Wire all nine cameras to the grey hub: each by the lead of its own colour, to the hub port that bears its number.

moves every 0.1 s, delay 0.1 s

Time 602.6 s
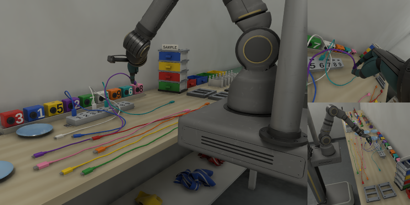C515 R480543492488592537507463593004t512527604i513552606m506537556e540452436

R439505461494521532500t501511496i502489496m500500498
R439511466494521531500m500501498
R440521477494521530500
R443530489494521529500t501511497
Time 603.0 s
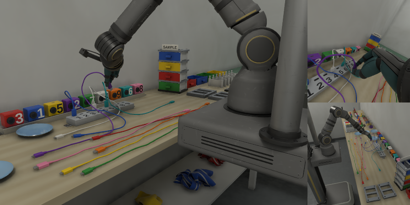C515 R461544480466586537538477589004t512528604i514551605m506538553e530458435

R449538503495519527500
R457542512496516523500
R466540517497511517500
R475534518498507511500
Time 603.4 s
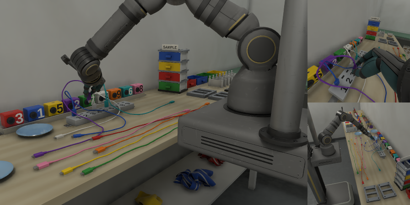C515 R445555480451577541560495580005t512527604i514551605m506538553e516472436

R483525515
R489516511
R494509507t502508498i501493498
Rt502505499i500496499m500499501
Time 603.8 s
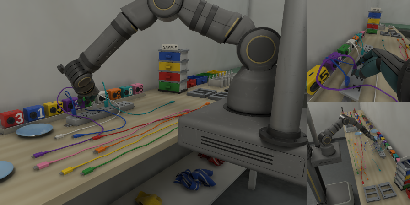C515 R439563484448574543563500577005t512527604i514551605m506538553e510482438

Rm500499502
hold
Rm500500502
hold
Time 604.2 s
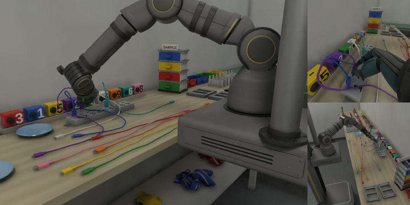C515 R438564485448574543563500577005t513527605i513552606m506537554e510484438

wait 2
R499501501501500500500
R498502502502499500500
R497504503503498500500
R497505503503498500500
